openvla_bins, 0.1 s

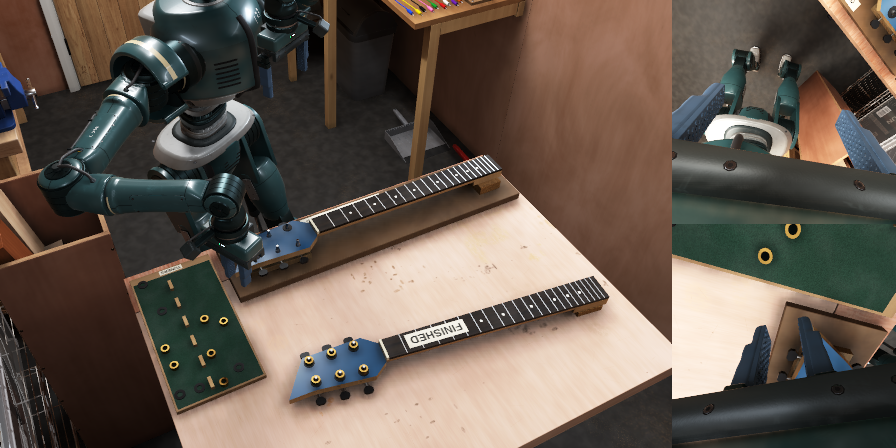R -188 98 1273, 0 69 72, -82 -41 40, 29. L -106 -308 1398, 0 70 72, -55 60 -58, 110. Base. Camera 2036, 0 -70 -72

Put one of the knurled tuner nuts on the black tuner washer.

122 139 123 127 112 113 67 128 128 128 128 128 128 255 128 128 128
